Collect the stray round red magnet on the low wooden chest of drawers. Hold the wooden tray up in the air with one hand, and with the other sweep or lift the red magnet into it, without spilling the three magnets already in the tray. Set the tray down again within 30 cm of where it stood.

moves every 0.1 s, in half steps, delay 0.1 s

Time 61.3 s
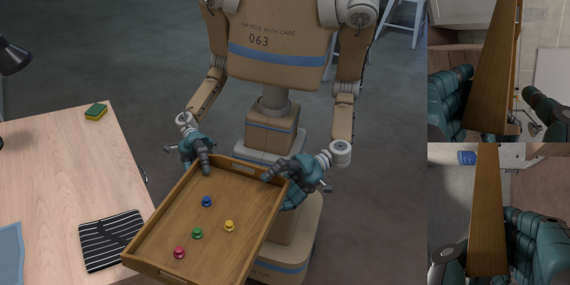C537 R494731514528509404498600509005t500483678i543513684m514513684r486513684l457513684e513691642 L543724488410519460483402492079t500554680i543449683m514449683r486449683l457449683e624693592

R493490517484502497500 L522496502
R486492526484506499500 L532496503
R478492537484508499500 L542494503
R470492546484510497500 L550494502
R465492551482512497500 L555492501
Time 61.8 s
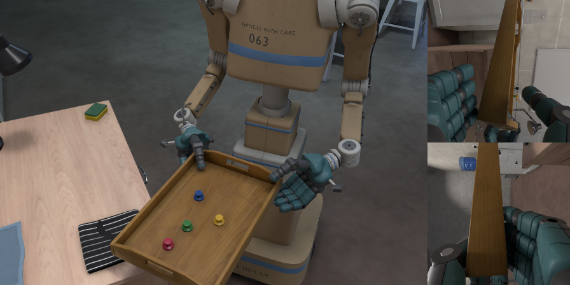C537 R488731521523509403498600509005t500483678i543513684m514513684r486513684l457513684e511689647 L552724488410519460483402492079t500554680i543449683m514449683r486449683l457449683e632691591

R462492557482512497500 L555490501
R460492560484514499500t500510498i500486495m500486495r500486495 L555488501
R458494562484514499500 L555488501
R458494562484516499500 L553486500
R456494562484516501500 L550486502
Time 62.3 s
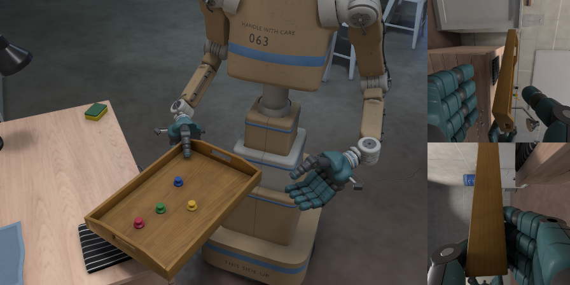C537 R476731538510508401500600508006t500482679i543514684m514514684r486513684l457513684e507682660 L567722488410519461483402492079t500554680i543449683m514449683r486449683l457449683e649686589

R456494562482514501500 L542488501
R455494564482514501500 L534490501
R455494564484516501500 L522492502
R455496564484516501500 L514494500
R456500562483516503500
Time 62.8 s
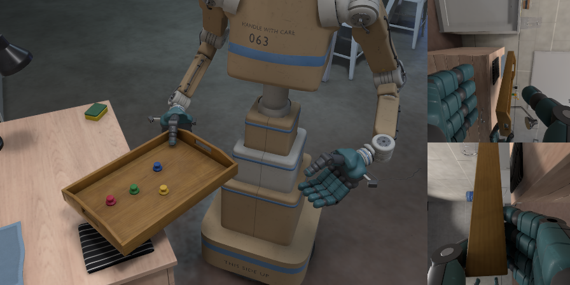C537 R462732556495507400501600507006t500481679i543514684m514514684r486514684l457514684e503674671 L576719488410519460483402492079t500554680i543449683m514449683r486449683l457449683e660680588

R456500562483516503500
R456500562483516503500
R455500564483516505500
R456500562483516505500
R456502562483514505500
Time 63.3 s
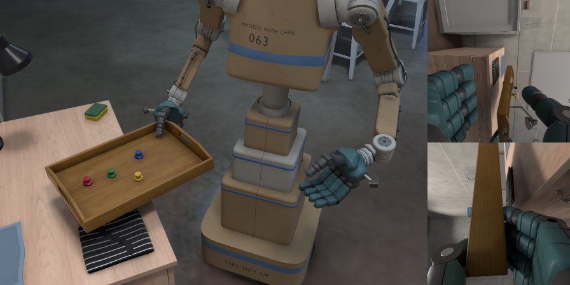C537 R448734573481507402502600507006t500481679i543514684m514514684r486513684l457513684e498668677 L577719488410519460483402492079t500554680i543449683m514449683r486449683l457449683e661680588

R456504560483514505500
R456504560485516508500
R457506556485516508500
R459510554485514508500
R461512552485512508500
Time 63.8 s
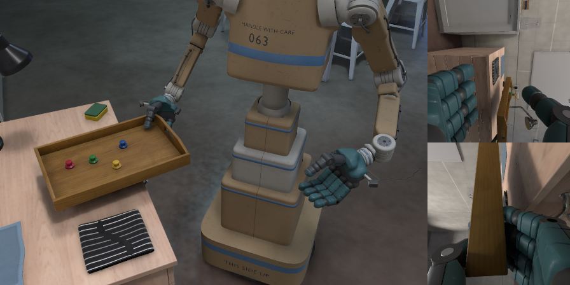C537 R435738590467507406503600506006t500481679i543514684m514514684r486514684l457513684e494665679 L577719488410519460483402492079t500554680i543449683m514449683r486449683l457449683e661680588

R461514550485512508500
R464516547484512510500
R467516541486512510500
R474516534487510508500
R479518529487508508500
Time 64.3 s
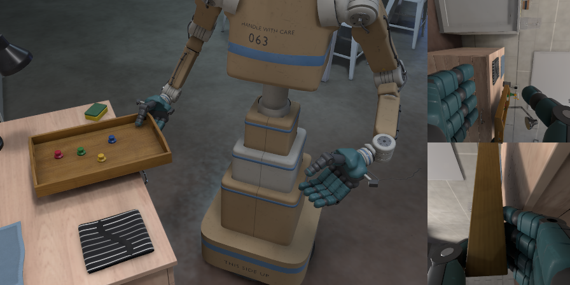C537 R425745604457506410503600505006t500481679i543514684m514514684r486514684l457514684e490668676 L577719488410519460483402492079t500554680i543449683m514449683r486449683l457449683e661680588

R485520520488506510500
R488518512488504510500 L502498500
R493514505491502509500i500486494m500486494r500486494l500486494
R498510502491502507500
R500508498493502507500
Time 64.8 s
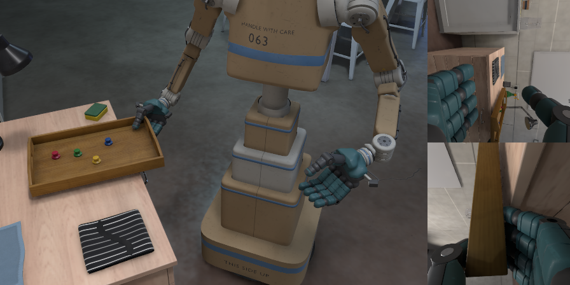C537 R421753609453507412504600506006t500481679i543514684m514514684r486514684l457514684e487674669 L577719488410519460483402492079t500554680i543449683m514449683r486449683l457449683e661680588

R503502496495500507500
R502498498497500506500
R500498500500500502500
R500498498502498502500
R502498498504498501500
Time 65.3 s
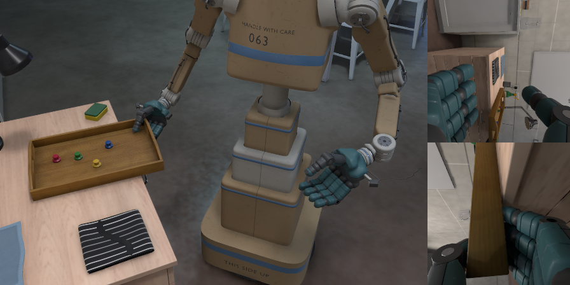C537 R421755609453513412507599511004t500483679i543512683m514512683r486512683l457512683e487673670 L577719488410519460483402492079t500554680i543449683m514449683r486449683l457449683e661680588

R502498498504500501500
R502498500504500501500
R502496500502500500500
R502496500502500500500
hold
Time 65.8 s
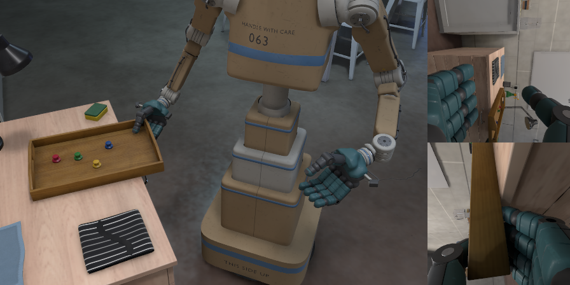C537 R421756609454517413508599515003t500482679i543511683m514511683r486511683l457511683e487672672 L577719488410519460483402492079t500554680i543449683m514449683r486449683l457449683e661680588

R502496500500500500500
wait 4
R500494500 L502500498
R500492498 L505500497
hold
hold
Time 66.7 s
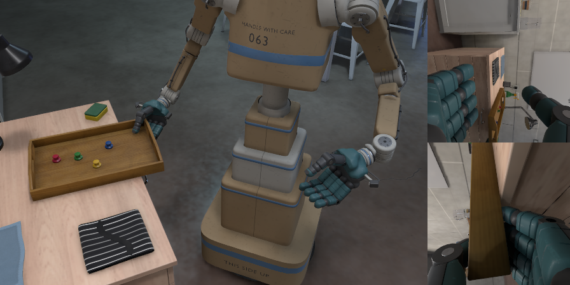C537 R421756609454517413508599515003t500482679i543511683m514511683r486511683l457511683e488671672 L577719488410519460483402492079t500554680i543449683m514449683r486449683l457449683e661680588

hold
Rt500505498i500494497m500494497r500494497l500494497
Rt500501500i500501500m500501500r500501500l500501500
Rt500499500
Rt500498500i500501500m500501500r500501500l500501500
Rt500497500i500501499m500501499r500501499l500501499
Rt500496500i500501499m500501499r500501499l500501499
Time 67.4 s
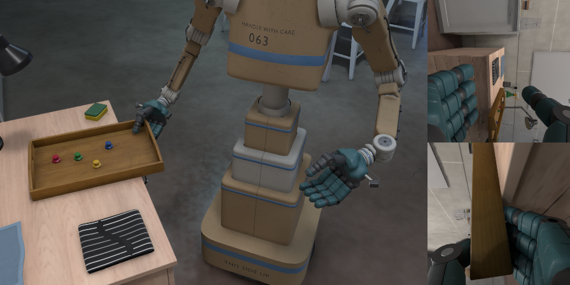C537 R421756608454517413508599515008t500481679i543515684m514515684r486515684l457515684e488671672 L577719488410519460483402492079t500554680i543449683m514449683r486449683l457449683e661680588

Rt500490501i500508499m500508499r500508499l500508499
Rt500485501i500515499m500515499r500515499l500515499
Rt500481501i500519500m500518500r500518500l500517500
Rt500479500i500519500m500518500r500518500l500518500
Rt500478500i500519500m500519500r500519500l500519500
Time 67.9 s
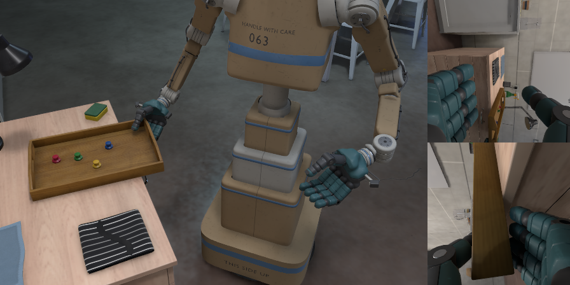C537 R421756608454517413508599515040t500466680i543531683m514531683r486531683l457531683e488671672 L577719488410519460483402492079t500554680i543449683m514449683r486449683l457449683e661680588

Rt500478500i500519500m500519500r500519500l500519500
Rt500478500i500519500m500519500r500519500l500519500
Rt500478500i500519500m500519500r500519500l500519500
Rt500479500i500519500m500519500r500519500l500519500
Ri500514500m500514500r500514500l500514500
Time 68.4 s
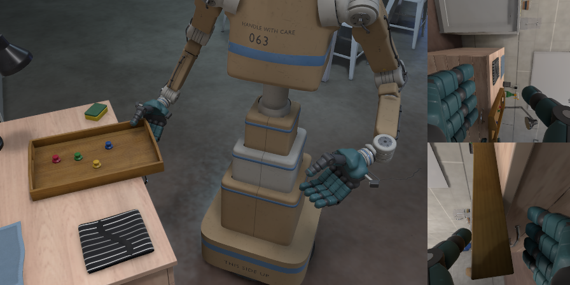C537 R421756609454517413508599515098t500437681i543560683m514560683r486560683l457560683e488671672 L577719488410519460483402492079t500554680i543449683m514449683r486449683l457449683e661680588

Rt500491499
Rt500496499
hold
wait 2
R502494500
hold
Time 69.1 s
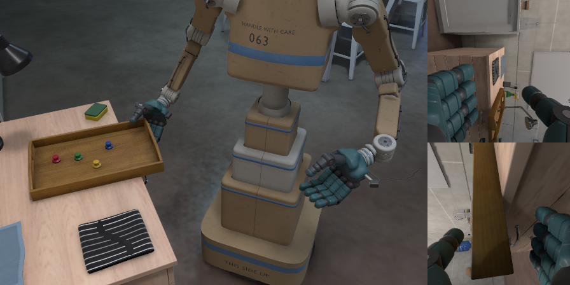C537 R421756609454517413508599515119t500425680i543571683m514571683r486571683l457571683e488671672 L577719488410519460483402492079t500554680i543449683m514449683r486449683l457449683e661680588

R500494500
R500492500
hold
R502494500
R502492500
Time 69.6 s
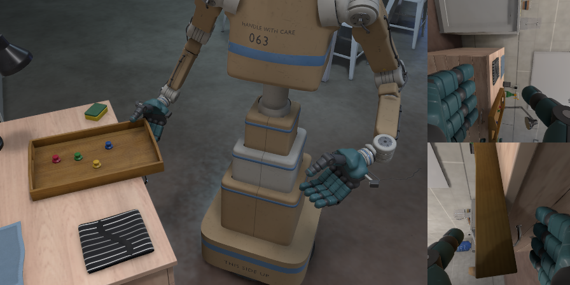C537 R421755609454517413508599515119t500425680i543571683m514571683r486571683l457571683e488670673 L577719488410519460483402492079t500554680i543449683m514449683r486449683l457449683e661680588

hold
R500494500
R500494500
R502494500
R502492500
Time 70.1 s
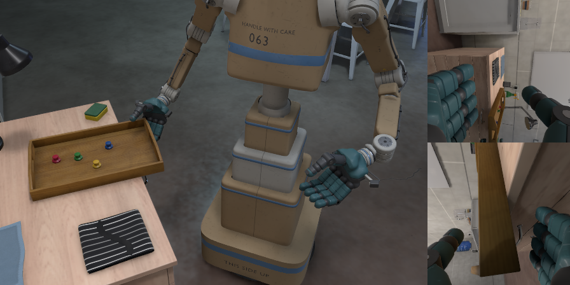C537 R421754609454517413508599515119t500425680i543571683m514571683r486571683l457571683e488669674 L577719488410519460483402492079t500554680i543449683m514449683r486449683l457449683e661680588

hold
R502494500
R502494500
R502492500
hold
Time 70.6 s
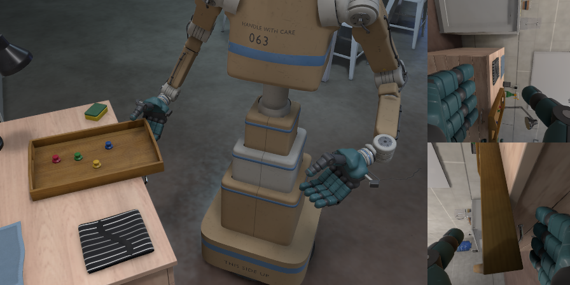C537 R421753609454517413508599515119t500425680i543571683m514571683r486571683l457571683e488668675 L577719488410519460483402492079t500554680i543449683m514449683r486449683l457449683e661680588

R500494500
R500492500
hold
R502494498
R502492500
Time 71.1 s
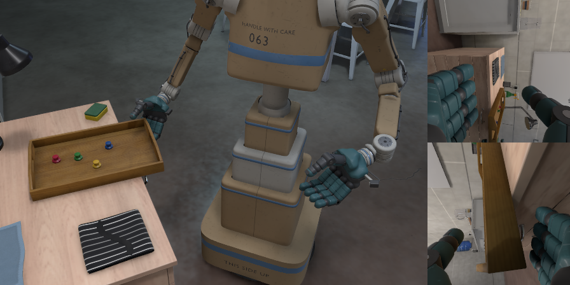C537 R422752609454517413508599515119t500425680i543571683m514571683r486571683l457571683e489667676 L577719488410519460483402492079t500554680i543449683m514449683r486449683l457449683e661680588

R501494504
R502494512
R502494523
R504492537
R504492551
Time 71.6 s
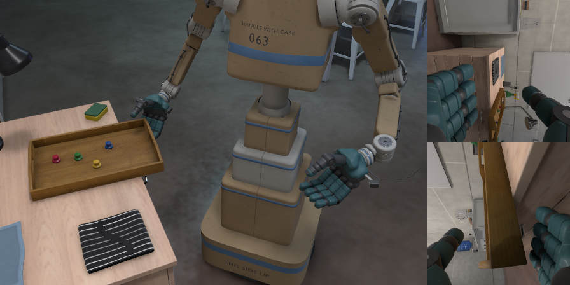C537 R422750612454517413508599515119t500425680i543571683m514571683r486571683l457571683e489666677 L577719488410519460483402492079t500554680i543449683m514449683r486449683l457449683e661680588

R506492564
R507494570
R507492572
R507488572
R510482566
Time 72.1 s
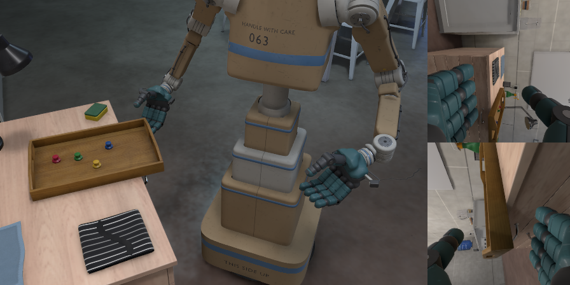C537 R423749630454517413508599515119t500425680i543571683m514571683r486571683l457571683e488663680 L577719488410519460483402492079t500554680i543449683m514449683r486449683l457449683e661680588

R512476561
R512472551
R512472538
R508478524
R506484515
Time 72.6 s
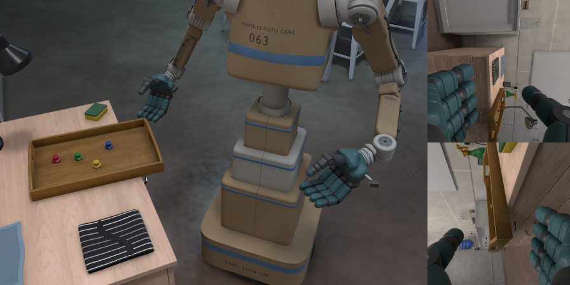C537 R426743646454517413508598515119t500425680i543571683m514571683r486571683l457571683e489659683 L577719488410518460483402493079t500554680i543449683m514449683r486449683l457449683e661680588

R503490507
hold
R500496498
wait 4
R501498496
hold
R501498496
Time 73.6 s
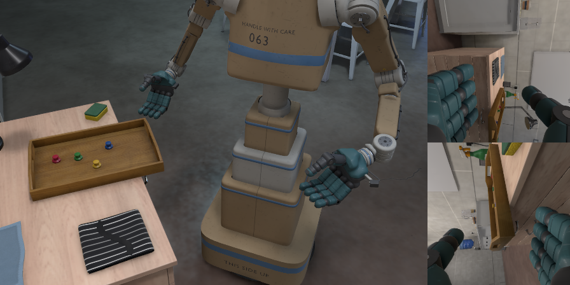C537 R427741648454517413508599515119t500425680i543571683m514571683r486571683l457571683e489657684 L577719488410518460483402493079t500554680i543449683m514449683r486449683l457449683e661680588

hold
hold
hold
hold
hold
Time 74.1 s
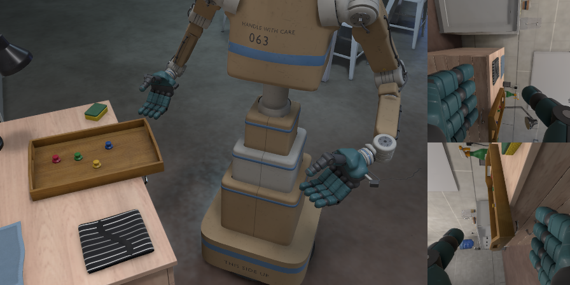C537 R427741648454517413508599515119t500425680i543571683m514571683r486571683l457571683e489657684 L577719488410518460483402493079t500554680i543449683m514449683r486449683l457449683e661680588

hold
hold
hold
hold
hold
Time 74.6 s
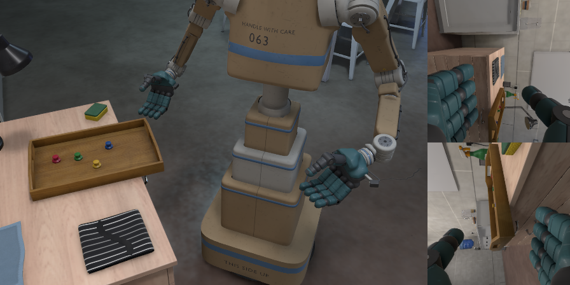C537 R427741648454517413508599515119t500425680i543571683m514571683r486571683l457571683e489657684 L577719488410519460483402493079t500554680i543449683m514449683r486449683l457449683e661680588

done
